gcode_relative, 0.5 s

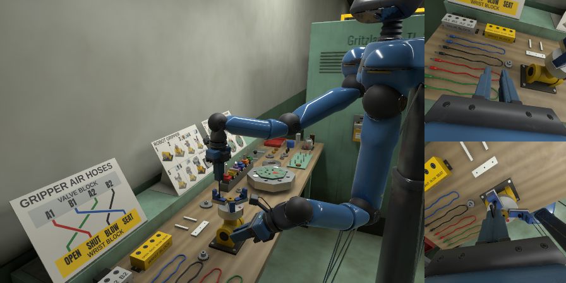R 612 164 1074, 0 0 -100, -52 -85 0, 4. L 493 419 999, 81 -14 -57, -17 -98 0, 20. Base. Camera 347 1181 1542, 26 -92 -29, -96 -27 -3

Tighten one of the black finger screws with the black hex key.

T1 G91 G1 X0.5 Y0.3 Z-7.6 A0.0 B0.1 C20.2 S0.0
